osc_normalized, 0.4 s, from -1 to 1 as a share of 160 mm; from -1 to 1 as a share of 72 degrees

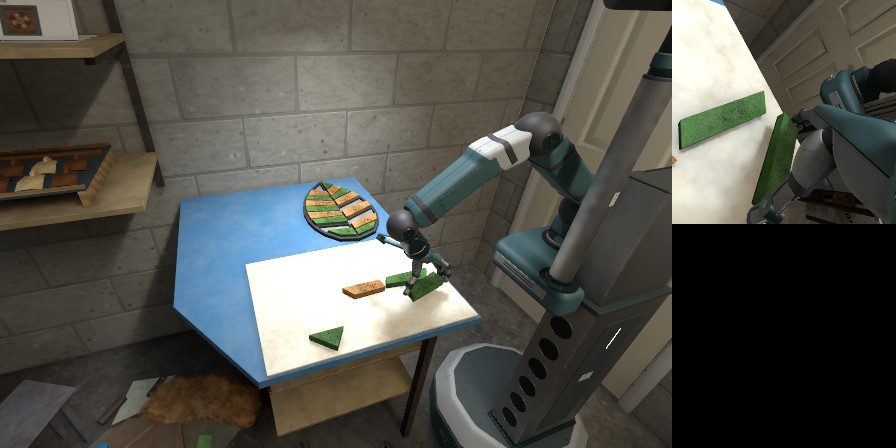R 96 444 62, -23 3 -97, 23 -97 -8, 96, tips 15 -25 116, 21 117 117, 4 116 119. Base. Camera -474 919 711, 79 -28 -54, -32 -95 2

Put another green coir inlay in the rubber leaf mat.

[0.000, 0.000, 0.000, 0.000, 0.000, 0.000, -1.00, 0.000, 0.000, 0.000, 0.000, 0.000, 0.000, 0.000, 0.000, 0.000, 0.746, 0.000, 0.001]
